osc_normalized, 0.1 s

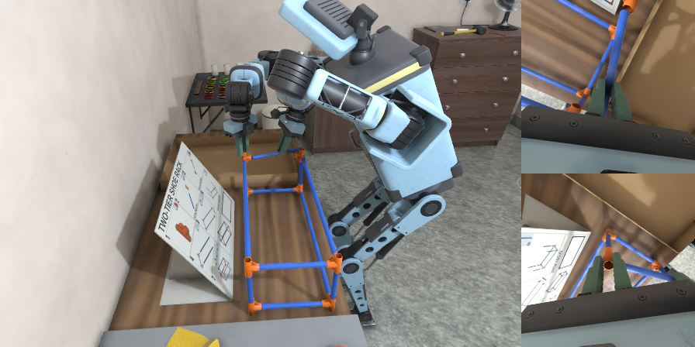R 503 61 198, 0 1 -100, -69 -73 -1, 15. L 367 34 179, 34 10 -93, 29 -96 0, 11. Base. Camera 435 1067 770, 1 -83 -55, -100 1 -3

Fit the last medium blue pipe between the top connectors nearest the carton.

[0.000, 0.000, 0.000, 0.000, 0.000, 0.000, 0.99, 0.010, 0.000, 0.002, 0.000, 0.000, 0.000, 1.00, 0.000, 0.000, 0.000]
